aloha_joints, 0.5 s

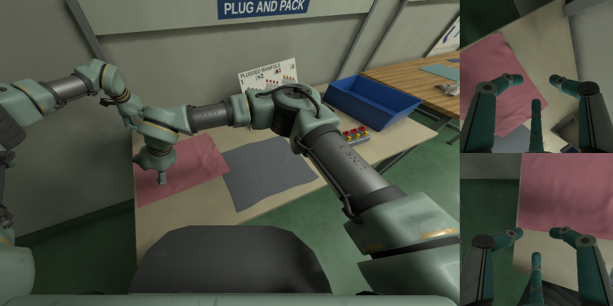R joints 93 -9 -94 93 -126 77 -4, 415 243 169, 17 39 -91, 0 -92 -39, 51, tips 0 -33 146, 29 17 147, -29 17 147. L joints 97 44 -104 67 -111 78 30, 672 380 169, 33 0 -94, 83 47 29, 50, tips 0 33 147, 29 -17 147, -28 -17 146. Torso joints 389. Base. Head 0 48. Camera 104 7 602, 67 0 -75, 0 -100 1
[1.700, 0.766, -1.821, 1.165, -1.943, 1.356, 0.519, 0.35, 0.000, 0.033, 0.147, 0.029, -0.017, 0.147, -0.028, -0.017, 0.146, 1.615, -0.152, -1.643, 1.626, -2.191, 1.341, -0.063, 0.36, 0.000, -0.033, 0.146, 0.029, 0.017, 0.147, -0.029, 0.017, 0.147, 0.389, 0.000, 0.000, 0.000, 0.001, 0.838]

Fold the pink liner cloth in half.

[1.703, 0.723, -1.829, 1.130, -1.938, 1.381, 0.504, 0.35, 0.000, 0.033, 0.147, 0.029, -0.017, 0.147, -0.028, -0.017, 0.146, 1.643, -0.163, -1.652, 1.573, -2.117, 1.389, -0.135, 0.36, 0.000, -0.033, 0.147, 0.029, 0.017, 0.147, -0.029, 0.016, 0.147, 0.389, 0.000, 0.000, -0.001, 0.000, 0.838]
